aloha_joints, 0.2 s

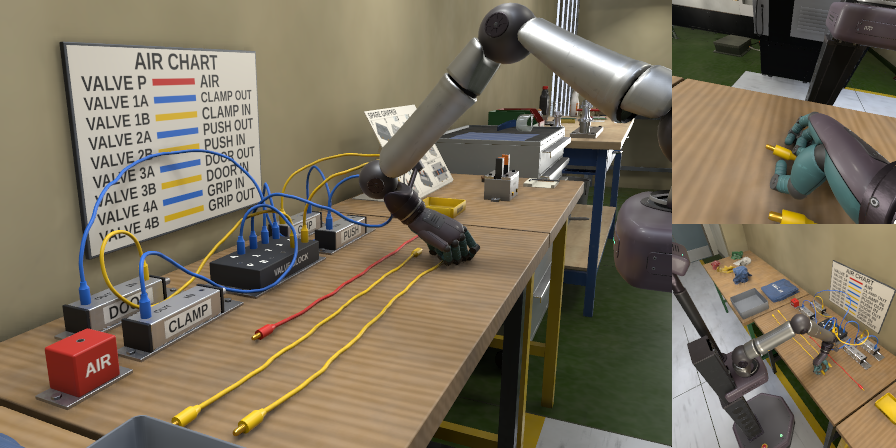R joints 21 65 17 77 -38 86 -150, 462 -187 -3, -7 -48 -87, -99 14 0, 15, tips 18 26 106, 17 68 108, 7 43 74, -10 40 66, -21 39 60. Torso joints 720. Base. Camera 126 967 366, 45 -86 -24, -89 -46 -2
[0.361, 1.139, 0.304, 1.340, -0.666, 1.498, -2.619, 0.15, 0.018, 0.026, 0.106, 0.017, 0.068, 0.108, 0.007, 0.043, 0.074, -0.010, 0.040, 0.066, -0.021, 0.039, 0.060, 0.720, 0.000, 0.000, 0.000]

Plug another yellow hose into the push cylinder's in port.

[0.360, 1.144, 0.302, 1.337, -0.666, 1.498, -2.618, 0.14, 0.017, 0.027, 0.107, 0.018, 0.068, 0.107, 0.007, 0.044, 0.075, -0.010, 0.040, 0.066, -0.021, 0.039, 0.060, 0.720, 0.000, 0.000, 0.000]
